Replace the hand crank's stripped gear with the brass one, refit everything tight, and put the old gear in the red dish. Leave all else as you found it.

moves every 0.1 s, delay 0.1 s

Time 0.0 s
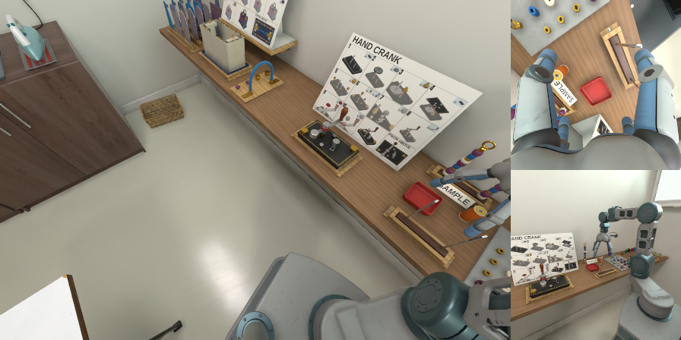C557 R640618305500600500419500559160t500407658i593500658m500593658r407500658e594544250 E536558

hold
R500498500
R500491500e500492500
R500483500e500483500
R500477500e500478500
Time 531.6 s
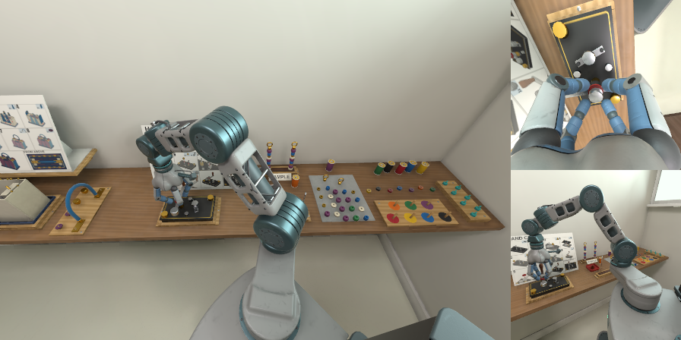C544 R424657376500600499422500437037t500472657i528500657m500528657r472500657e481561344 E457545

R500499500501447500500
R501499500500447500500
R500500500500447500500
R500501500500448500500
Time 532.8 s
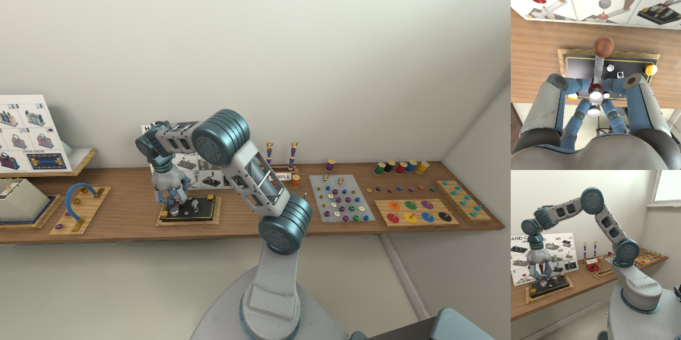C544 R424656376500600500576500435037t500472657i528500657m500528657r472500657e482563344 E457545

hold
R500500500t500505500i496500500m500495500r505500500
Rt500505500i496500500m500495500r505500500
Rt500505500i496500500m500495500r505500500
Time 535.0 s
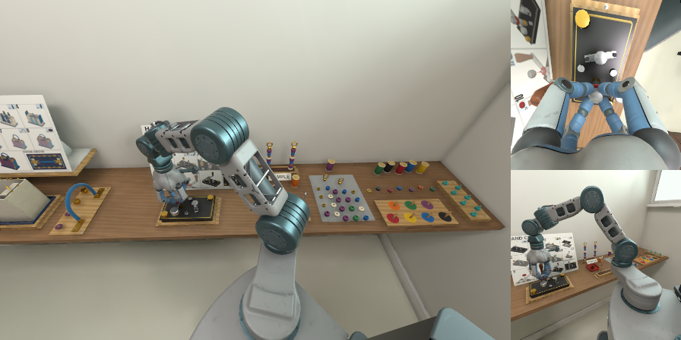C544 R424657376500600500434500425017t500482657i518500657m500518657r482500657e481562344 E457545

R500499500500553500500
R500499500500553500500
R500499500500553500500e500501500
R500499500500553500500
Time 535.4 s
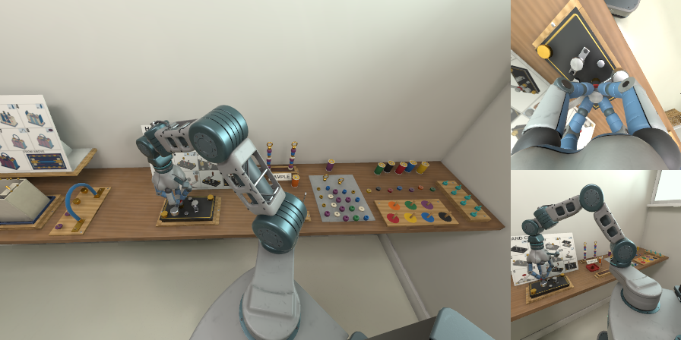C544 R424657376500600500400500494017t500482657i518500656m500518657r482500657e481560343 E457545

R500499500500553500500
R500499500499553500500
R500499500499553500500
R500499500500553500500
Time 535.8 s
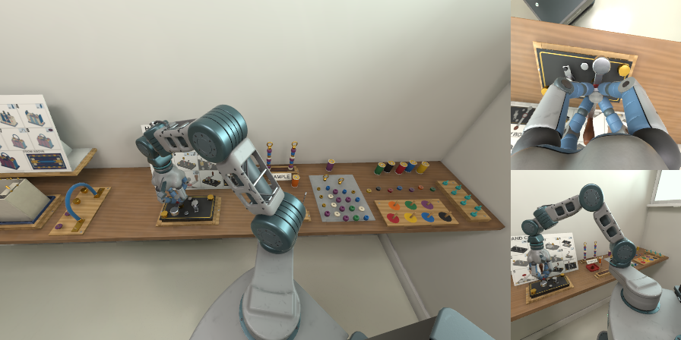C544 R424656376500600500426500567017t500482657i518500656m500518657r482500657e481560343 E457545

R500499500500553500500
R500499500500553500500e500501501
R500499500500553500500
R500499500500553500500
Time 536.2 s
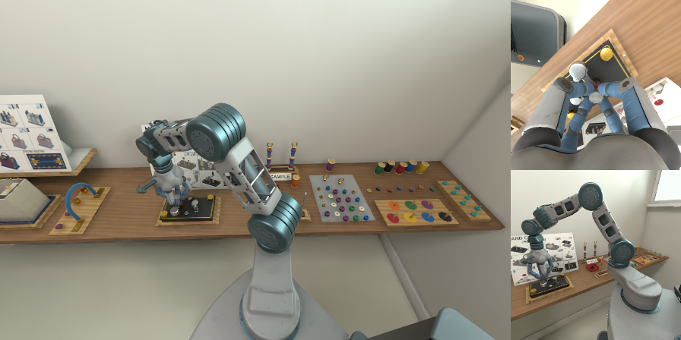C544 R424657376500600500495500600017t500482657i518500656m500518657r482500657e480560343 E457545

R500499500500553500500t500523487
R500499500500553501500
R500499500500553501500
R500499500500553500500
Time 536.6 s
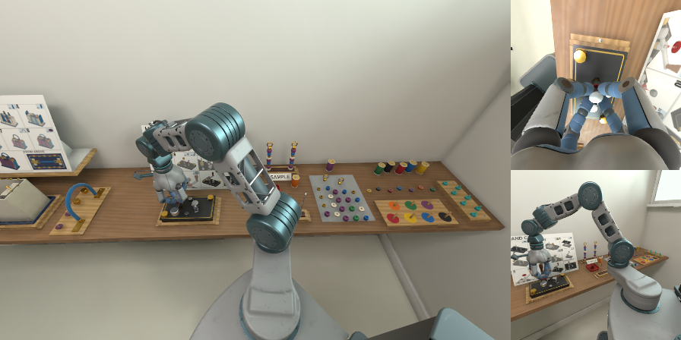C544 R424657376500600500559500580017t500482657i518500656m500518657r482500657e480559343 E457545

R500499500500553500500e500500500
R500499500500542500500
R500499500500521500500
hold
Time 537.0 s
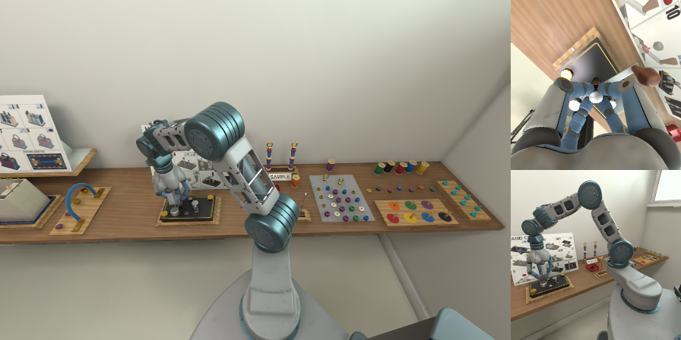C544 R424657376500600500599500516017t500482657i518500656m500518657r482500657e479558343 E457545

hold
hold
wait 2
R500498500
hold
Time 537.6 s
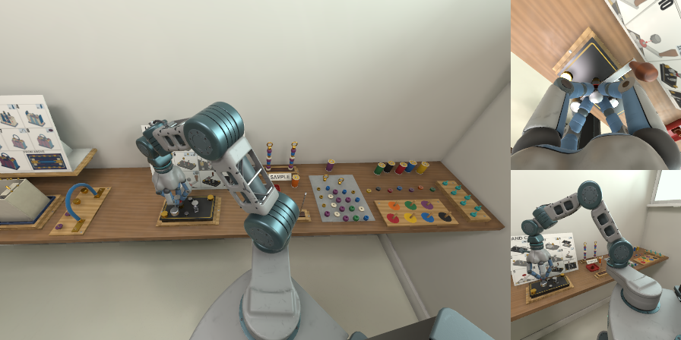C544 R424657376500600500600500506017t500482657i518500656m500518657r482500657e479558343 E457545

hold
Rt500512494i482500490m500480489r519500489
Rt500499500i501500500m500499500r501500500
Rt500498500i502500500m500502500r498500500
Rt500496500i504500500m500504500r496500500
Rt500493500i507500500m500508499r492500499
Rt500493500i507500500m500508499r492500499
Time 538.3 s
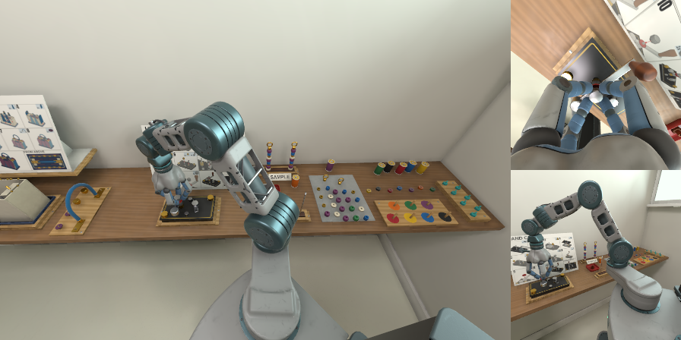C544 R424656376500600500600500506025t500478657i522500657m500522658r478500657e479558343 E457545

Ri504500500m500505500r495500500
hold
R500500500500488500500
R500500500500467500500
